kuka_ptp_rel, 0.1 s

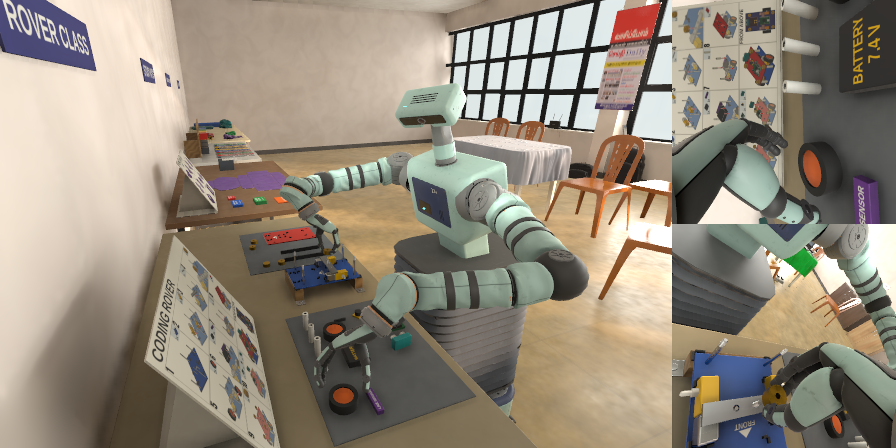R joints 90 36 -56 83 147 -107 -34, 491 -2 111, 0 0 -100, -69 72 0, 17, tips 12 23 104, 20 53 106, 5 53 105. L joints 44 83 -35 102 59 -54 19, 611 441 46, 29 50 -82, -87 50 0, 69, tips 13 2 104, 20 -80 105, 5 -80 105. Torso joints 135. Base. Camera 793 922 560, -31 -88 -35, -94 34 -1

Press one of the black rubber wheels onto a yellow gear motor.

R: PTP_REL {A1 -0.21, A2 -0.19, A3 -0.07, A4 -0.11, A5 -0.33, A6 0.15, A7 -0.19}
R: GRIP(2.4)
R: SET_thumb({thumb_x 0.0, thumb_y -1.9, thumb_z 1.1})
R: SET_middle({middle_x 0.1, middle_y 1.9, middle_z 0.8})
L: PTP_REL {A1 -0.03, A2 0.08, A3 0.02, A4 0.01, A5 0.07, A6 0.07, A7 -0.03}
L: GRIP(69.9)
